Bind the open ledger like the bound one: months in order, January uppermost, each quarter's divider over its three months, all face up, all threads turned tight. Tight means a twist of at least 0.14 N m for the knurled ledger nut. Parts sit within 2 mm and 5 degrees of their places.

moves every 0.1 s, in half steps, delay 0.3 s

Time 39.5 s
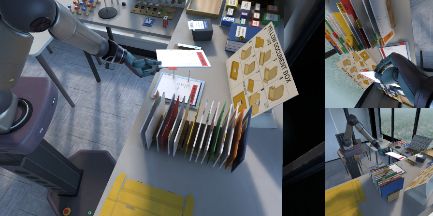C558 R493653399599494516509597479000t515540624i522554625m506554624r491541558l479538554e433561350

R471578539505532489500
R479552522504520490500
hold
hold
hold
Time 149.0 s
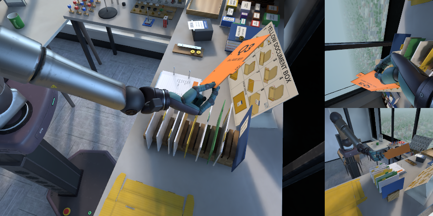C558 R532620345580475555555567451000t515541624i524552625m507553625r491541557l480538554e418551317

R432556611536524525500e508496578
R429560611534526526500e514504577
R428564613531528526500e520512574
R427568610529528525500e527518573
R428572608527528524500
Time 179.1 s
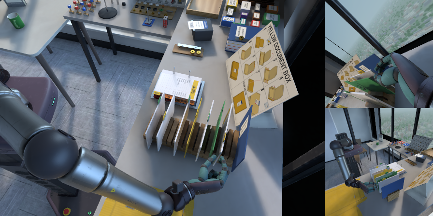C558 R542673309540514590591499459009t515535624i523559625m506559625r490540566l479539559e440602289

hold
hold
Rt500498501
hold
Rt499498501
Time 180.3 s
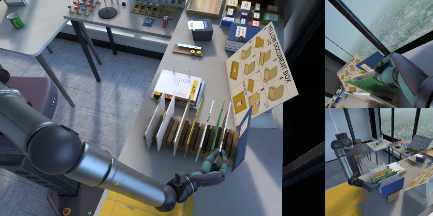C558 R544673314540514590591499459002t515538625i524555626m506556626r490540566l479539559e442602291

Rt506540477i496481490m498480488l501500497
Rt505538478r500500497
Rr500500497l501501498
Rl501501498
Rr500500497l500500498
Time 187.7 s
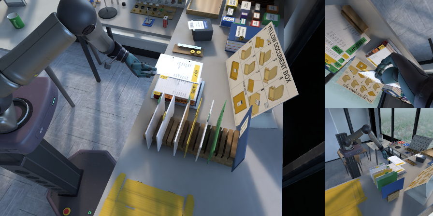C558 R487678414598491481507599489000t514540624i520554624m507554624r490541558l479538554e440585378

R501542491495506497500
R499528494
hold
hold
hold
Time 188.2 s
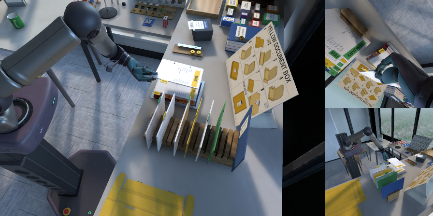C558 R488685413597490477507599485000t514540624i520554624m507554624r490541558l479538554e441590381

R498500499498500499500
R497502501
R497508501
R497512501
R498514499
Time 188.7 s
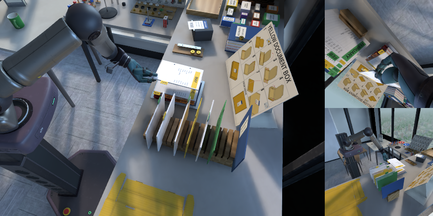C558 R488686413597489477507599485000t514540624i520554624m507554624r490541558l479538554e442592382

R498516499
R497516498
R497520498
R497528498
R499536497500502500500
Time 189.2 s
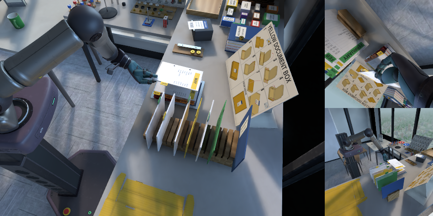C558 R488689413597489477507598484000t514540624i520554624m507554624r490541558l479538554e442595383

R498536499497502508500
R498534499494504517500
R496524500490506527500
R497518498488508535500
R497512498486510541500
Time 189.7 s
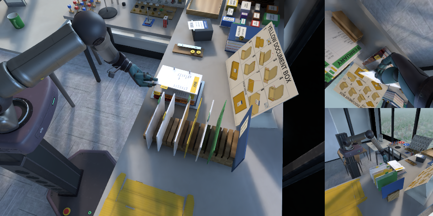C558 R488695413597491476505598483000t514540624i520554624m507554624r490541558l479538554e443600384

R498510499485510543500
R497508501486508541500
R497508501488508535500
R498504499491506525500
hold
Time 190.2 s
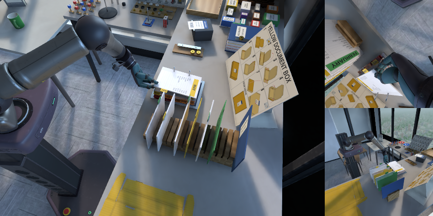C558 R487700413595513470479595475000t516541624i520555625m507553624r490541558l479538554e445601381

hold
R497498498
hold
hold
Rt501520491i500489496m499491495
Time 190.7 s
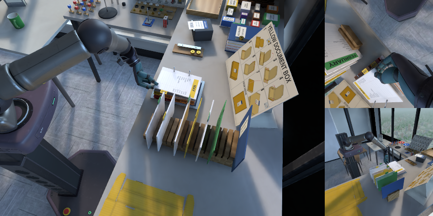C558 R487701413591524467466590472000t517542624i519557625m507553624r490541558l479538554e447603379

R495496497t499500500i500499500m500499500
R488492500t500498500i500502500m500502500
R479490503t500496500i499504500m500504500
R463490510t500494500i500505500m500506500r500500502l500500501
R454494514t499494500i501506499r500498503l500500502
R462496512t499496500i503501499r500499505l500501504
Ri502499500
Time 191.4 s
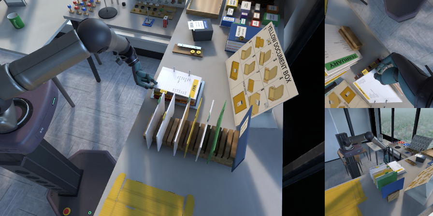C558 R486701414591524467466589471006t517538624i519560626m507557625r490541558l479538554e446602379

Ri502498500r499501503l500500503
Ri502498500r500500502l500500502
Rr500500502
Rr500500502
R498494499500498500500
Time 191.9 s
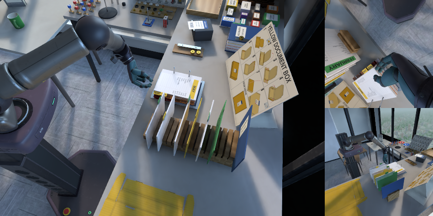C558 R480700416591524467466589471013t516533624i523561625m507561625r490540564l479539559e445602382

R505472496498488499500t500505499i500498500m499497499
R512444491498476499500t499502500m499498500
R519414484497460498500t500507498i500497499m500497499r500500499
R525394478495448497500t500498500i500501500m500501500r500501500
R528386470493442493500t500504499i500498500m500498500r500500499l500500499
R528384466492438490500t501509497i499495498m500496498r500500497l501500497
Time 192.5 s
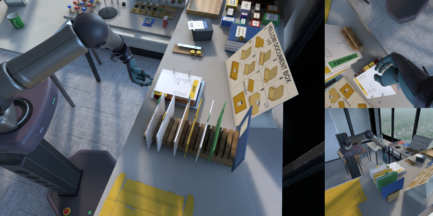C558 R482695416593524474468589468008t515536624i524559625m506559625r490540566l479539559e445598380

R527386456491438488500t501512496i499493498m500494498
R525386448491438485500t499494502i500502501m500503501r500500502l500500502
R524388435491438480500r500500502l500500502
R522390422489438477500r500500502
R520396407488440474500t500497501r500500501l500500501
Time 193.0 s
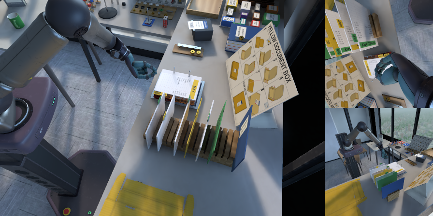C558 R487675412598519508486589456000t516544621i523555623m506554623r490540563l479539557e441576365

R517406393487442471500
R512420378485446467500
R506434365482448465500
R500450356480450464500
R495466353479452461500
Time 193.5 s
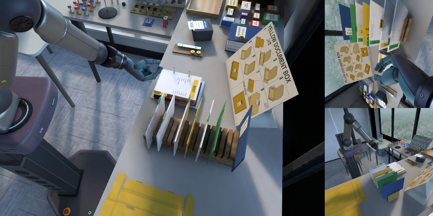C558 R493651395586505551525584451009t515535624i523558625m506559625r490540566l479539560e427555342

R489484350476456459500
R484498347474460455500
R482514347469462455500e489546373
R478528350467466454500e494556384
R477544359463470454500
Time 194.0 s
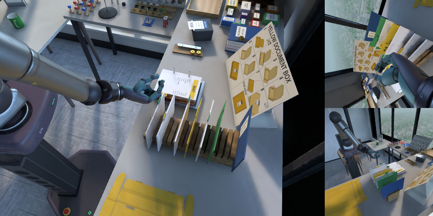C558 R493643367565495576560565453009t515535624i523558625m506559625r490540566l479539560e417550317

R475558365459474456500
R475570377456478457500
R477584389454482460500
R480602410460486466500
R486616432466490472500
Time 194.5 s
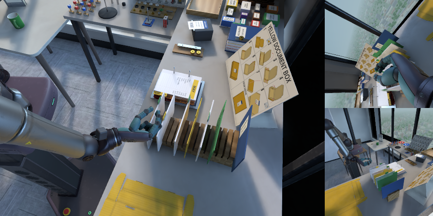C558 R489649341548497588583534456009t515535624i523558625m506559625r490540566l479539560e416561294

R494620464477494481500
R500614493484498488500
R503592514
R505566522
R505538519
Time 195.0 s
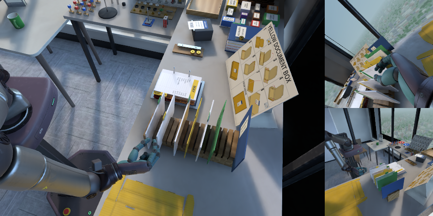C558 R486672323540512591591502460009t515535624i523558625m506559625r490540566l479539560e421581280

hold
hold
hold
hold
hold
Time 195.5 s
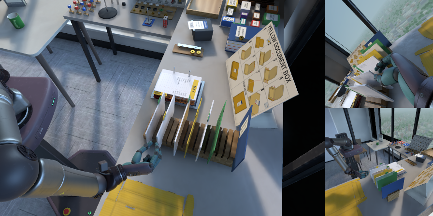C558 R487683326540513591591499459009t515535624i523558625m506559625r490540566l479539560e427594277

hold
R498500503
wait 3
R501498510
R505498519
R508498529
R509498534
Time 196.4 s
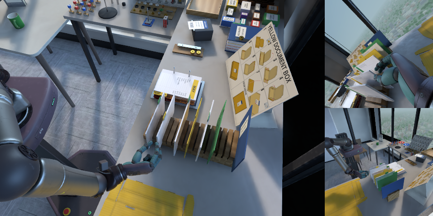C558 R487683326540514590591499459009t515535624i523558625m506559625r490540566l479539560e427594277

R509498534
R508498529
R505498519
hold
hold
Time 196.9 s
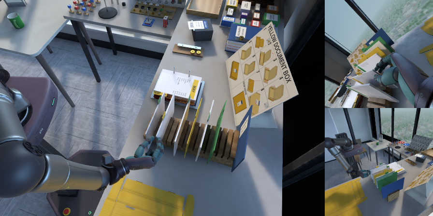C558 R489683332540514591591499459009t515535624i523558625m506559625r490540566l479539560e429595279

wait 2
Rt500506500i500495500m500496500
hold
R499500502t500505500i500495500m500495500
Rt500501500i500499500m500499500
Rt502516494i498492497m500494497r500500499l500501499
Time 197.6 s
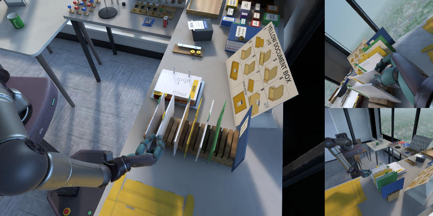C558 R490683333540514590591499459007t515536624i523558626m506558625r490540566l479539560e430595280

Rt504530485i497486493m499487492r500500497l501500497
Rt506539477i496480490m498482489l501500497
R497498501t505537478r500500497l501501497
Rt505536479i496480490r500500497l501501497
Rr500500497
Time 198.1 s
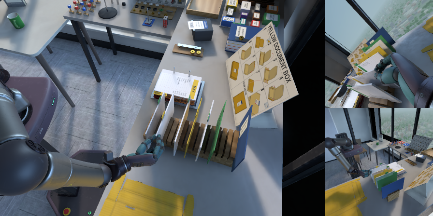C558 R490683334540514591591499459000t515541624i524554625m507555625r490540564l479539558e430595280

Rr500500497l500500498
hold
Rr500501497l500500498
hold
hold
Rl501498502
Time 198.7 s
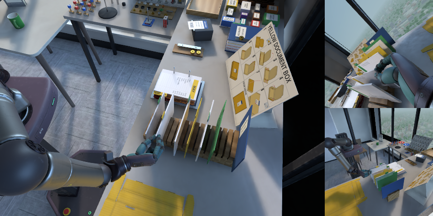C558 R490683334540514590591500459000t515541624i523554625m508555625r491540559l479540554e430595280

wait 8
R495492492
R494484487
R493462481
R490440482
R492412486
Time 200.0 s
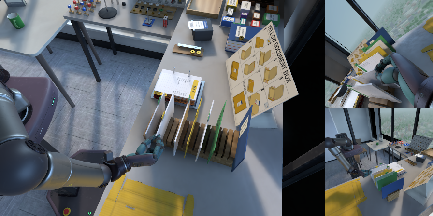C558 R490683333540514590591500459000t515541624i523554625m508555625r491541557l479538554e430595280

R495390492
R497370498
R497360501
R497358501503500502500
R501362503507502504500
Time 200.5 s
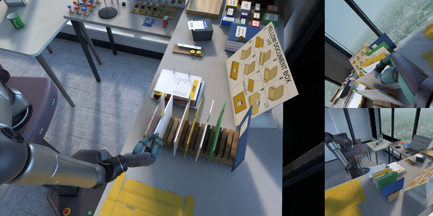C558 R489670330540514590591499459000t515541624i523554625m508555624r491541557l479538554e424582282

R505374508515504509500
R509390512524508515500
R512412519531512522500
R514430527536514525500
R514448539538516526500
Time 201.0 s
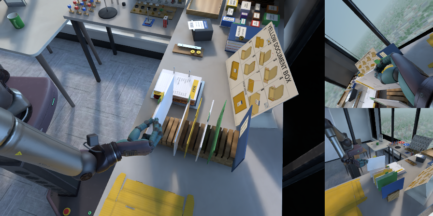C558 R489645330541513590591502459000t515541624i523554625m508555624r491541557l479538554e411558294

R513462548539518529500
R509474557539520529500
R508484564539520529500
R506494570539520529500
R506500574538522530500
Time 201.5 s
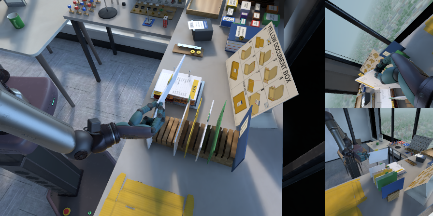C558 R493629336549499587584528454000t515541624i523554625m508555624r491541557l479538554e402547305

R504506578536522529500
R501512578535524531500
R500518580535524531500
R498524583533526530500
R497528585533528530500
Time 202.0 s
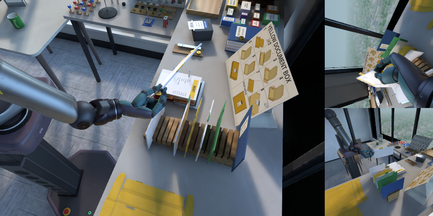C558 R496627349562488577568556453000t515541624i523554625m508555624r491541557l479538554e401543313

R496532587533530527500
R495538588533532527500
R494542590531532526500
R493548592530534528500
R490552595529536525500
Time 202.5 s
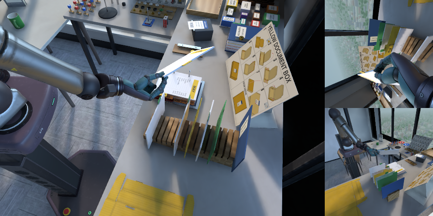C558 R497632366578486561546579459000t514540624i523553625m508555624r491541557l479538554e406543323

R487558598527538524500
R484564598525540520500
R481572599524544517500
R479580598522546514500
R474588595523546509500
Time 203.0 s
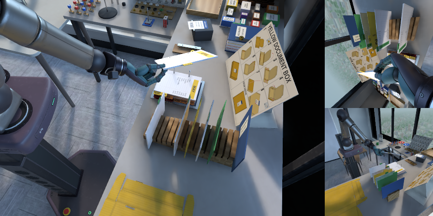C558 R497641384592491539522592469000t514540624i523553625m508555624r491541557l479538554e418547335

R470594590520546503500
R463602583518546497500
R459606574517546492500
R460598557514540490500
R465582542510532487500
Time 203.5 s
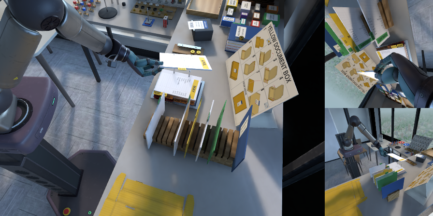C558 R494658403600496508506598480000t514540624i523553625m508555624r491541557l479538554e435564355

R475554522506522490500
hold
hold
R496500500501500498500
R498498499
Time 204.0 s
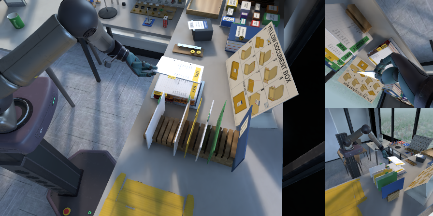C558 R487676414598490481507599487000t514540624i523552625m508555624r491541557l479538554e442585376

hold
hold
hold
R498498496
R499498494
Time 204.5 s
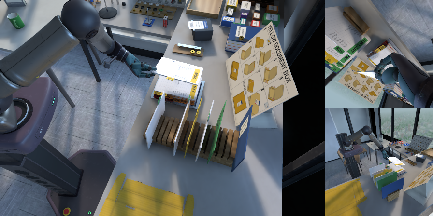C558 R487678414597490479508599487000t514540624i523552625m508555624r491541557l479538554e442587377

hold
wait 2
R500516496509498496500
R503534492519496493500
R503546492519496493500
R501544494515498495500
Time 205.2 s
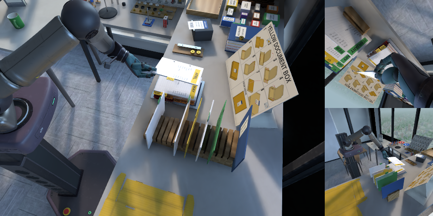C558 R487678414597490479508599487000t514540624i523552625m508555624r491541557l479538554e442587377

R499530497
hold
hold
hold
hold
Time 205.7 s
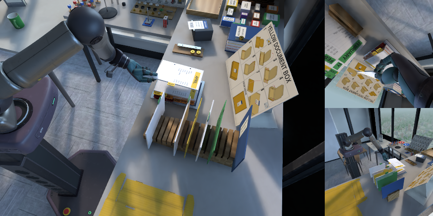C558 R488685413597489480511599497000t514540624i523552625m508555624r491541557l479538554e444592377

R498500499501498498500
R498504499
R497510498
R498514496501498498500
R498514496
R499514497
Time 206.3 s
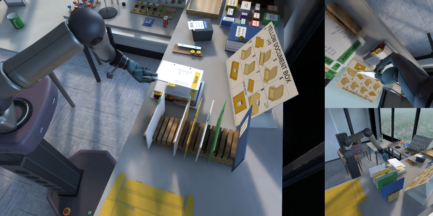C558 R488686413597489480511599498000t514540624i523552625m508555624r491541557l479538554e444593377

R498516499
R498520499
R497526498
R497530498499500502500e500524514
R497528498495500511500e500514507
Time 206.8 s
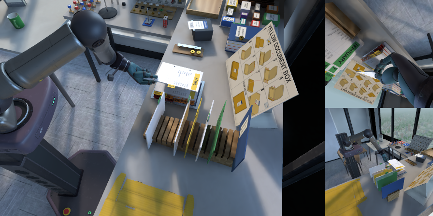C558 R488690413597488481512599498000t514540624i523552625m508555624r491541557l479538554e445595378

R497524498490502520500
R497518498487504529500
R497512498485504535500
R497508498484504542500
R497508498484504542500
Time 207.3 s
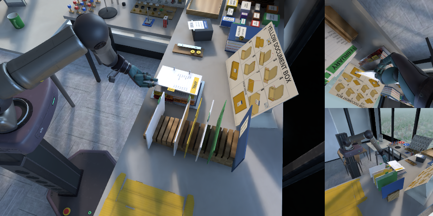C558 R488696413598494481505600495000t514540624i523553625m508554624r491541557l479538554e445598379

R498506499485504540500
R498506499486502534500
R496504500490502524500
R497502498
hold
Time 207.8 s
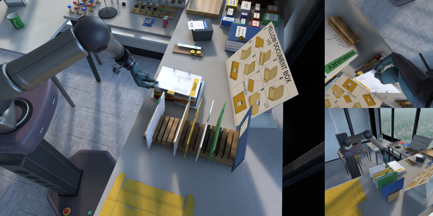C558 R488699413596518477478596484000t516541624i523555625m508554624r491541557l479538554e447597375

hold
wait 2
R497496498t501519492i498489496m498492496
R495494497t501500500i500499500m500499500
R488492500t500498500i500502500m500502500
R479492503t500496500i500504500m501504500
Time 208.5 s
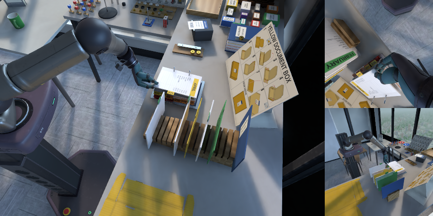C558 R488700413594525476470594481000t516541624i523556626m508554624r491541557l479538554e448598373

R463492510t500495499i500505499m500506499r500500502l500500501
R454492514t499495500i500504499m499505500r500499504l500500502
R462494512m499503501l500501504
R477496507i500499500r499500505
Rm499500500l500501503
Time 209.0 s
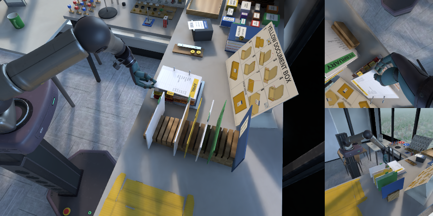C558 R484699414594525476470593481010t516535624i524562626m508559624r491541559l479538555e447597374

Rr500501503
Rr500500502
hold
R499494497500498500500i500499500
R506472494499490497500t500506498i500496499m500498499
R512444491496480495500t500502500i500497500m500497500
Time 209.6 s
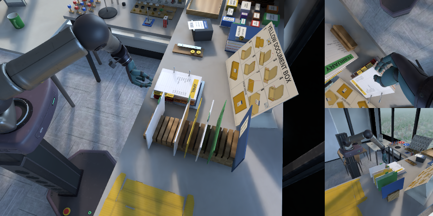C558 R480699416594525476470593481013t515533624i524561625m506561625r490540565l479539559e446597376

R521410485492466490500t500507498i499496499m500497499r500500499l500500499
R530388478489456488500t502516494i498492497m500493497r500500497l500500497
R535374470486448484500t500501500i500499500m500499500r500500501l501500500
R536372461484444481500t500504499i500497499m500498499r500500499l500500499
R538372450483442478500t499492503i501503501m500504502r500500502l500500502
